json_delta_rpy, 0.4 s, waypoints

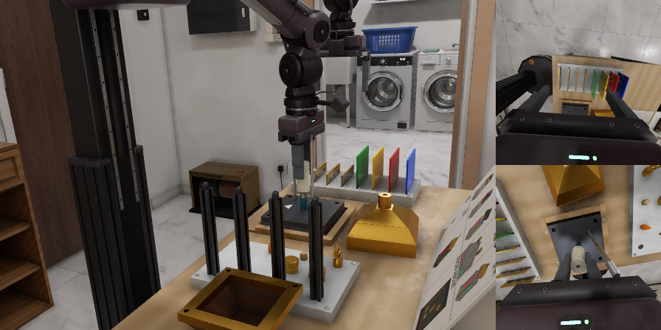R 433 16 89, 0 0 -100, -13 -99 0, 26. L 433 279 227, 0 0 -100, 100 0 0, 110. Base. Camera 758 -798 376, -47 83 -29, 88 47 -6

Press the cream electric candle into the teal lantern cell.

{"right": {"position": {"x": 0.2, "y": -0.4, "z": -10.6}, "grip": 0.00}, "left": {"position": {"x": 0.0, "y": -0.2, "z": 0.0}}}
